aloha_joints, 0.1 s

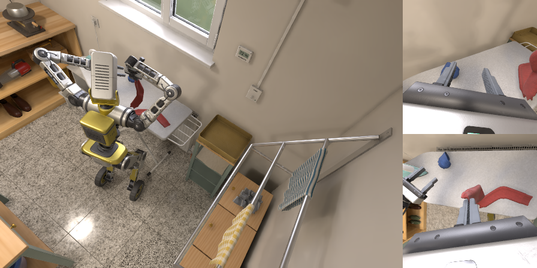R joints 150 32 -91 111 -52 87 80, 303 -53 1181, 39 14 -91, 7 -99 -13, 3. L joints -12 128 14 133 -104 1 34, 437 142 1058, 63 -64 -44, -75 -65 -14, 60. Torso joints 330. Base. Camera -681 -676 2195, 60 6 -80, 33 -93 18
[-0.212, 2.237, 0.251, 2.328, -1.822, 0.019, 0.596, 0.55, 2.624, 0.558, -1.597, 1.946, -0.915, 1.519, 1.397, 0.02, 0.330, 0.000, 0.000, 0.000]

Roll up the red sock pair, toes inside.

[-0.215, 2.232, 0.255, 2.328, -1.824, 0.024, 0.595, 0.55, 2.607, 0.560, -1.580, 1.951, -0.916, 1.526, 1.332, 0.00, 0.330, 0.000, 0.000, 0.000]
